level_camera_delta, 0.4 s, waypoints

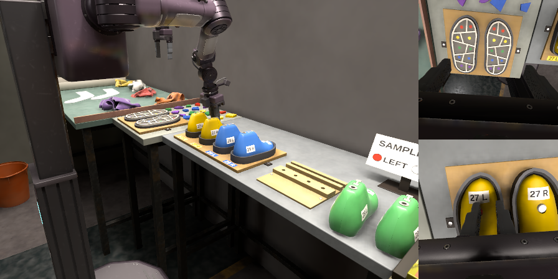R 27 359 1209, 17 98 13, 60 0 -80, 22. L -220 102 1428, 0 100 0, 59 0 -81, 110. Base. Camera 430, 0 35 94, 100 0 0

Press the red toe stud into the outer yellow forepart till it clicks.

R499515499500500500501 L499499499 B500500500
